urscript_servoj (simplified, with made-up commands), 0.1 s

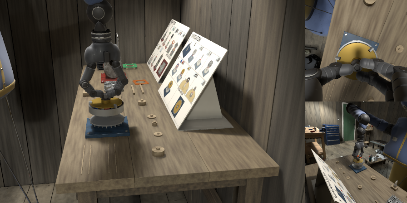R joints 117 29 -109 128 -71 14 159, 584 -67 115, 1 0 -100, 88 48 1, 8, tips 0 -17 158, 15 17 161, -15 11 160. Torso joints 572. Base. Camera 827 -1050 456, -9 94 -34, 100 9 0
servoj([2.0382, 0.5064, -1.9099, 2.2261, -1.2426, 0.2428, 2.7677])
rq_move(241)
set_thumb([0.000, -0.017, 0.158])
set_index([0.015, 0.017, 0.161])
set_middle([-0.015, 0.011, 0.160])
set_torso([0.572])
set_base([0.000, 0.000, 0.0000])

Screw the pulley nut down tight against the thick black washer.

servoj([2.0352, 0.5042, -1.9087, 2.2264, -1.2455, 0.2434, 2.7963])
rq_move(237)
set_thumb([0.000, -0.019, 0.158])
set_index([0.015, 0.019, 0.161])
set_middle([-0.015, 0.013, 0.160])
